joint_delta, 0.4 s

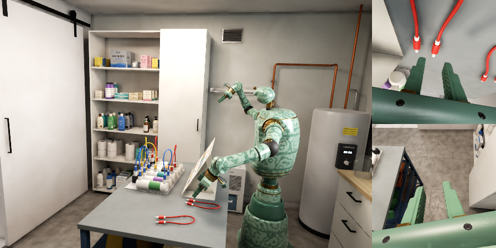R joints 105 76 -43 113 -130 120 -19, 434 -380 487, 73 13 -67, 24 -97 8, 28. L joints 50 80 -58 62 -84 53 129, 491 654 71, 55 -6 -83, 12 99 0, 28. Torso joints 351. Base. Camera 361 1809 642, 17 -97 -17, -98 -18 4

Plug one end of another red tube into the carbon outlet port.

R500499500500499500500500 L500486501482502499491500 B500500500
